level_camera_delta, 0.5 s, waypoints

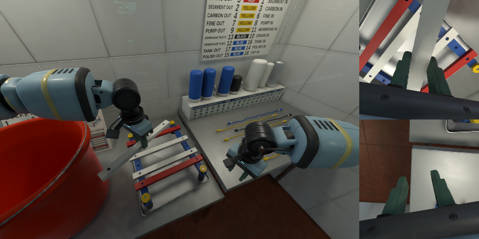R 224 464 227, 0 100 0, -61 0 80, 36. L -147 365 295, 0 100 0, -82 0 58, 25. Base. Head 0 40. Camera 614, 0 64 77, 100 0 0

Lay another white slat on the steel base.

R505500498500500499500 L546587539501540499492 B500500500
